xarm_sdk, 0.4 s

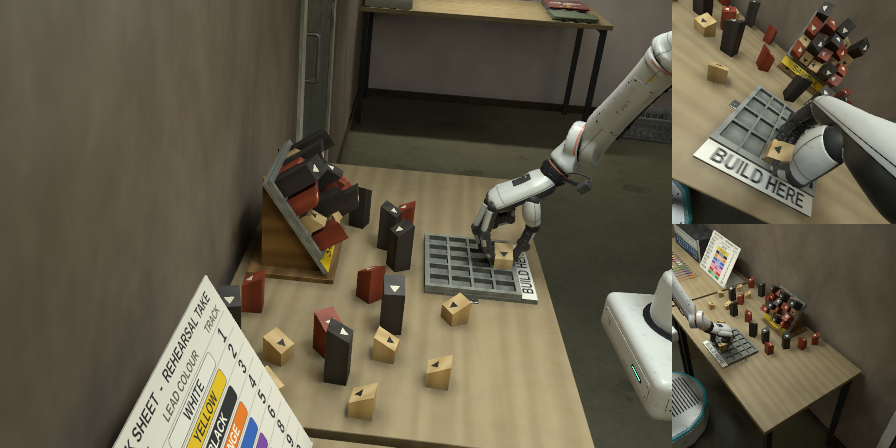R 345 -324 54, 1 1 -100, 100 -5 1, 33, tips 21 38 176, 34 93 178, 8 93 178, -15 61 79, -31 60 72. Base. Camera 698 1163 814, 1 -90 -44, -100 -4 6
arm.set_servo_cartesian([344.5, -323.9, 54.3, 179.5, -0.8, 86.9])
arm.set_gripper_position(209)
arm.move_thumb(21.3, 38.1, 176.4)
arm.move_index(33.5, 93.0, 178.0)
arm.move_middle(8.2, 92.9, 177.9)
arm.move_ring(-14.7, 61.0, 79.4)
arm.move_little(-31.3, 59.6, 72.3)
base.move(0.0, 0.0, 0.0)

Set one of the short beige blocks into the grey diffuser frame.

arm.set_servo_cartesian([345.3, -323.6, 47.9, 179.4, -0.8, 86.9])
arm.set_gripper_position(118)
arm.move_thumb(23.9, 74.3, 164.4)
arm.move_index(31.4, 75.6, 172.9)
arm.move_middle(7.6, 74.4, 170.7)
arm.move_ring(-15.0, 61.5, 79.0)
arm.move_little(-30.7, 59.5, 72.3)
base.move(-0.1, -0.2, 0.0)
